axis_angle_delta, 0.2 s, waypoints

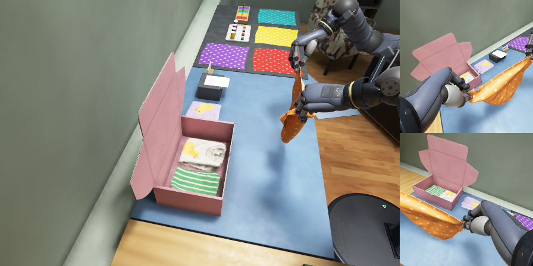R 619 -169 1096, 0 41 -91, 100 3 1, 0, tips 15 48 124, 22 56 127, 1 50 126, -13 47 122, -27 49 110. L 626 100 1135, 3 -34 -94, -97 21 -11, 0, tips 16 -37 125, 22 -52 126, 6 -52 127, -13 -47 121, -27 -49 109. Base. Camera 811 648 1588, 14 -66 -73, -98 -19 -1

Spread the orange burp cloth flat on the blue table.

right position: -0.1 -0.4 1.3; rotation: -0.95 -0.03 0.31 7.5; thumb: 0.6 3.9 -2.3; index: -0.4 -2.7 -1.3; middle: 0.4 -1.2 -0.7; little: 0.0 0.1 0.0
left position: -0.5 0.0 -1.7; rotation: -0.15 0.89 0.44 2.1; thumb: 0.5 -4.1 -2.3; index: -0.3 2.3 -1.2; middle: -0.1 1.5 -0.8; ring: 0.0 0.0 0.0; little: 0.0 0.0 0.0
base: 0.0 0.0 0.0
